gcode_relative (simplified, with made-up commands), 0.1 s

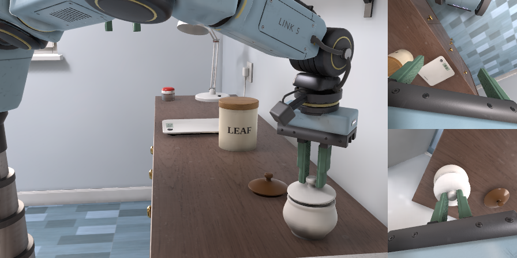R 264 -656 903, 10 1 -99, -1 100 1, 19. L 401 -27 1143, 0 0 -100, 0 100 0, 110. Camera -302 -869 1147, 74 61 -27, 64 -77 0

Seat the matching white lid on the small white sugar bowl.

T1 G91 G1 X-1.7 Y0.1 Z-1.1 A0.0 B0.0 C0.0 S0.0
